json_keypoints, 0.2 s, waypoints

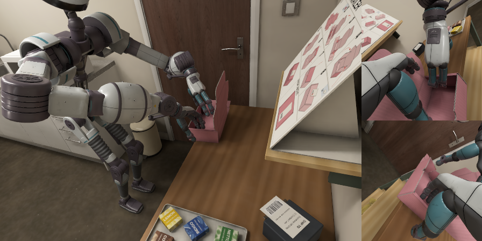R 699 -91 914, 43 -4 -90, -4 100 -6, 76, tips 21 10 153, 30 106 154, 6 106 154. L 702 15 977, 26 -7 -96, -65 73 -23, 119, tips 22 24 146, 30 -139 148, 6 -140 149. Base. Camera 1068 -832 1576, -42 70 -58, 90 40 -16
{"right": {"points": [647.2, -86.1, 1022.1, 701.3, -138.8, 917.1, 697.3, -42.8, 911.0], "thumb": [21.1, 9.6, 153.2], "index": [30.0, 106.5, 154.3], "middle": [5.6, 106.0, 154.4]}, "left": {"points": [670.0, 23.4, 1092.2, 656.7, 65.9, 960.8, 746.6, -35.3, 992.5], "thumb": [21.7, 24.1, 146.3], "index": [29.9, -139.5, 147.7], "middle": [5.9, -140.3, 148.8]}, "base": [0.0, 0.0, 0.000]}

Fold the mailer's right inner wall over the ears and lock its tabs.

{"right": {"points": [649.6, -83.2, 1042.4, 701.2, -136.0, 936.2, 698.8, -40.1, 930.9], "thumb": [21.2, 9.6, 153.2], "index": [29.9, 106.9, 154.6], "middle": [5.6, 105.9, 154.8]}, "left": {"points": [657.8, 50.4, 1090.4, 643.4, 84.4, 956.7, 746.8, 0.5, 996.6], "thumb": [21.7, 24.3, 146.0], "middle": [5.9, -140.1, 148.8]}}
